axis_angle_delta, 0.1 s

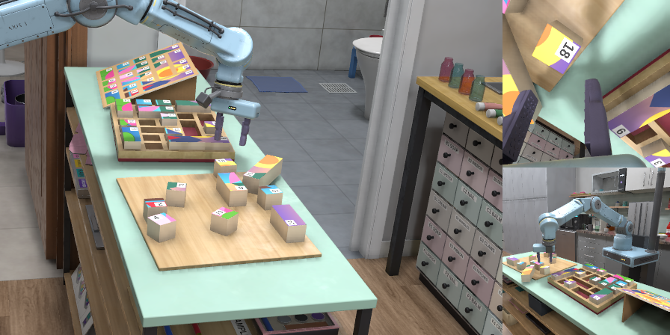R 721 110 95, -7 -17 -98, -93 36 0, 48. Base. Camera 678 -1659 763, 6 92 -39, 99 -3 10

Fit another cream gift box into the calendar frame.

position: 2.4 -6.6 0.0; rotation: -0.30 0.06 0.95 16.7
base: 0.0 0.0 0.0
